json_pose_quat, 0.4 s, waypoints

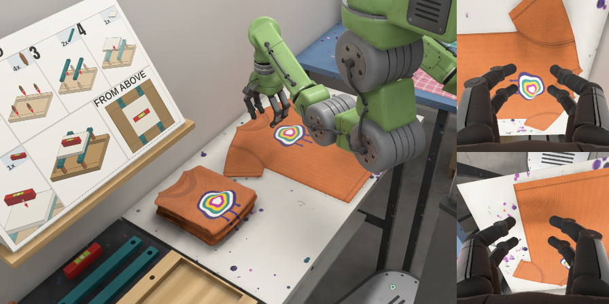R 325 -151 911, 0 0 -100, -14 99 0, 50, tips 18 -33 147, 18 33 147, -18 33 147, -18 -33 147. L 481 127 926, 0 1 -100, 98 20 0, 49, tips 18 33 147, 18 -33 147, -18 -33 147, -18 33 147. Base. Camera -402 846 1735, 65 -42 -63, -60 -80 -8
{"right": {"position": [0.325, -0.151, 0.911], "rotation": [0.000, 0.070, -0.998, 0.001], "gripper": 0.050, "thumb": [0.018, -0.033, 0.147], "index": [0.018, 0.033, 0.147], "middle": [-0.018, 0.033, 0.147], "ring": [-0.018, -0.033, 0.147]}, "left": {"position": [0.481, 0.127, 0.926], "rotation": [0.003, -0.631, -0.776, -0.002], "gripper": 0.049, "thumb": [0.018, 0.033, 0.147], "index": [0.018, -0.033, 0.147], "middle": [-0.018, -0.033, 0.147], "ring": [-0.018, 0.033, 0.147]}, "base": [0.000, 0.000, 0.000]}

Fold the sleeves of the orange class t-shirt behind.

{"right": {"position": [0.309, -0.144, 0.897], "rotation": [0.000, 0.085, -0.996, 0.001]}, "left": {"position": [0.521, 0.078, 0.912], "rotation": [0.003, -0.442, -0.897, -0.001], "gripper": 0.050, "ring": [-0.018, 0.034, 0.147]}}
